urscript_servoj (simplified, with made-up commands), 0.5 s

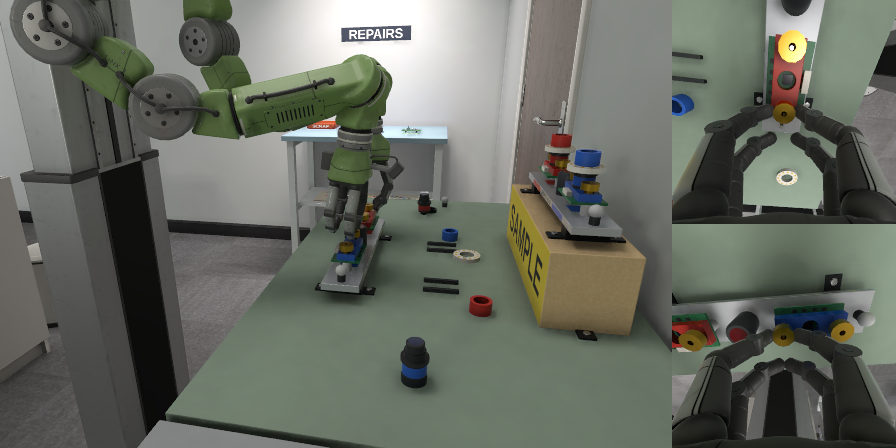R joints -21 -13 50 64 131 138 -118, 422 -51 85, -13 1 -99, -5 -100 0, 18, tips 18 -17 146, 18 17 146, -18 8 142, -18 -6 142. L joints -10 -6 21 94 125 141 141, 437 134 82, 0 0 -100, -100 -9 0, 20, tips 19 18 147, 18 -19 147, -18 -16 146, -18 16 146. Torso joints 820. Base. Camera 589 -826 366, -22 92 -33, 97 22 -2
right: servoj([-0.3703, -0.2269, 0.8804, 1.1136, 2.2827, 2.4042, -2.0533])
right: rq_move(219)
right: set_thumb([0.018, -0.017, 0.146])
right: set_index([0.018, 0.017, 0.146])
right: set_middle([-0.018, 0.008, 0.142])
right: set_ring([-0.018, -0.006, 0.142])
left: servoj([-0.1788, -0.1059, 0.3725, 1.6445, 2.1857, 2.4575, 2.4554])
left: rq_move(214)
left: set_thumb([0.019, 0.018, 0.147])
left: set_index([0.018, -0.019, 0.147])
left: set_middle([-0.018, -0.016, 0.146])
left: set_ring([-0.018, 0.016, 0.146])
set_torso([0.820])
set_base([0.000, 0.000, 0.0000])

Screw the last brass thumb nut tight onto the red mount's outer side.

right: servoj([-0.3479, -0.1586, 0.6333, 1.3712, 2.4103, 2.3337, -0.8128])
right: rq_move(249)
right: set_thumb([0.018, -0.008, 0.143])
right: set_index([0.018, 0.003, 0.141])
right: set_middle([-0.018, 0.005, 0.142])
right: set_ring([-0.018, -0.004, 0.142])
left: servoj([-0.2069, -0.1259, 0.4848, 1.5242, 2.2400, 2.3581, 1.3940])
left: rq_move(248)
left: set_thumb([0.019, 0.012, 0.144])
left: set_index([0.018, -0.011, 0.144])
left: set_middle([-0.018, -0.009, 0.144])
left: set_ring([-0.018, 0.009, 0.144])
set_base([0.000, 0.000, -0.0001])
